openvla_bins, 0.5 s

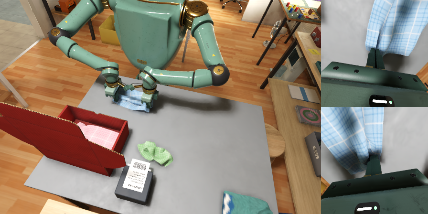R -250 -44 995, -6 62 78, -23 75 -62, 0. L -63 -8 948, -7 62 78, 24 -75 62, 2. Base. Camera 784, 6 -62 -79

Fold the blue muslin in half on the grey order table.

124 141 117 128 128 128 7 128 128 128 128 128 128 0 128 128 128
